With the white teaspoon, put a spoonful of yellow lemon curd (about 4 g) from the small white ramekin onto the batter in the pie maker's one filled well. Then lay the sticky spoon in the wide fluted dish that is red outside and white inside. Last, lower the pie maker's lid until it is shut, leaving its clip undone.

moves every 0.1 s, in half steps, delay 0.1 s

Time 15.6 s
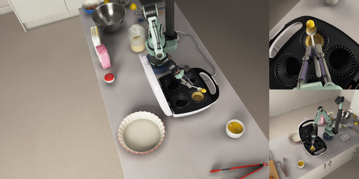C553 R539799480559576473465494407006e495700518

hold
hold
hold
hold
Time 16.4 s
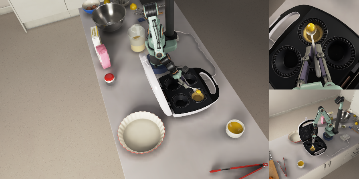C553 R537801481554580474465493406006e496700518

hold
hold
hold
hold
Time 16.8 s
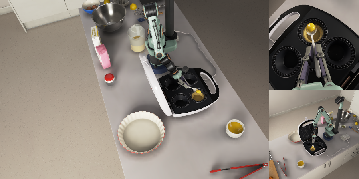C553 R537801481554580474465493406006e496700518

hold
R504496499506498515500
R507490496511498528500
R511484495516500539500
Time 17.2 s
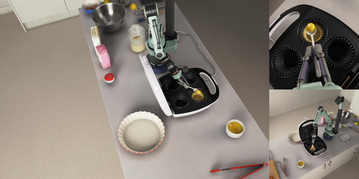C553 R537801481553581475466494406006e496699519

R515484494517502541500
R517484494517502543500
R520484491515500542500
R520486491515500542500
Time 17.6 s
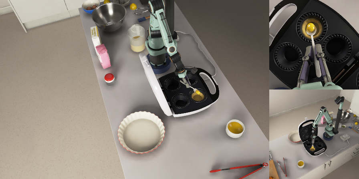C553 R539798480531594484467495406006e503697524

R523488492515500542500
R525488492517500541500
R526490489517500541500
R528490489517500541500
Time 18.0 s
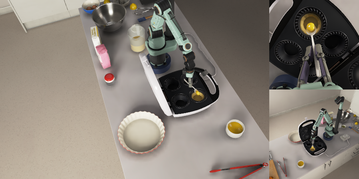C553 R543796479505600494468496405006e511699521

R530492488517500541500
R532494488517500541500
R534496487515500542500
R534498487515500542500
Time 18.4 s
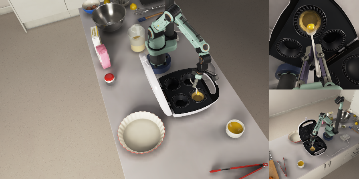C553 R548794476480598504469498405006e523706515

R534500489514500540500
R525500494511500526500
R514500497505500513500
hold
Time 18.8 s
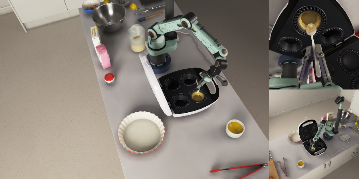C553 R554794474458590513470499405006e542718515

hold
hold
hold
hold
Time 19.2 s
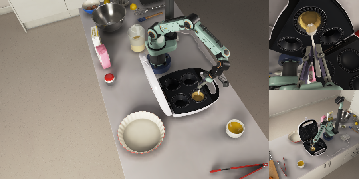C553 R554794474456589513470499405006e543720515

hold
hold
hold
hold
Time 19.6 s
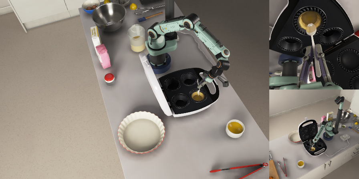C553 R554794474456589513470499405006e543720515

hold
hold
hold
hold
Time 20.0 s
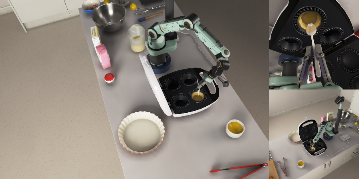C553 R554794474456589513470499405006e543720515

R498496499499500496500
R481484490493500481500
R464466480486500462500
R452442459482500453500
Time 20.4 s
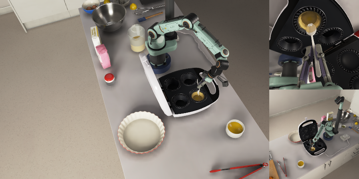C553 R553793474459590512469499405006e540717514

R449424439482500455500
R447416423486500462500
R444414417488500468500
R441416416491502473500
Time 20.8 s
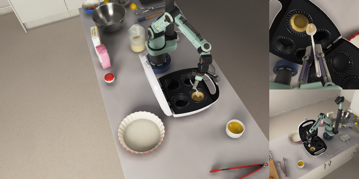C553 R545781464485599503469498405006e520705514

R439418414492504475500
R433424416492504475500
R427428417489504474500
R418434422487506472500
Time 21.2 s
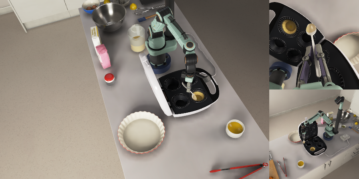C553 R534766449502600497467498406006e510704512

R411444426486508469500
R401460435485508467500
R394478442482510463500
R392500455480510464500
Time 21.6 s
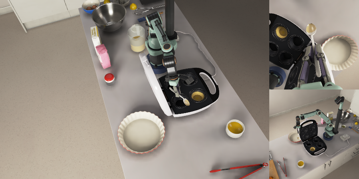C553 R518756435520597489463497407006e497707508

R392522466480512464500
R397542477481510466500
R403558485481510466500
R409574492479510468500
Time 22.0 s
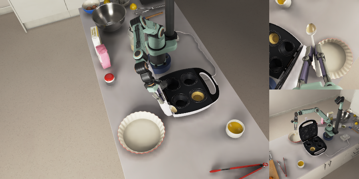C553 R499759428540588476456496410006e477711508

R417586497482510471500
R422596501483510473500e423552514
R428604502483508475500e430562508
R435612502486508477500
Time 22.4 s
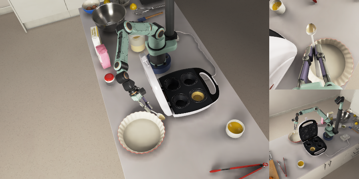C553 R484773427554576464450494414006e460720511

R440616501487506481500
R447620501487506483500
R452622500488504486500
R461626500491504488500
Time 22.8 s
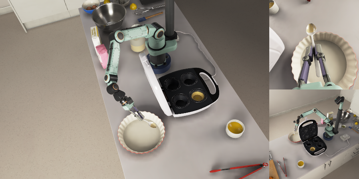C553 R472794427561565455445494417006e449734511

R468620498494502491500
R481584499497502495500
hold
R498510500
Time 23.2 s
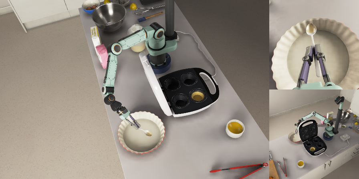C553 R466814427565558451444494418006e444752509

hold
R500500500
R502504500
R505530503
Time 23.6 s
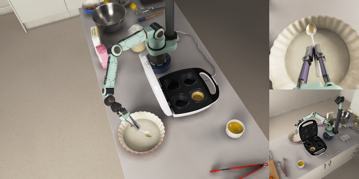C553 R466816427564558451443493418006e444752509

R508558506
R507564504
R503554503
R500536502
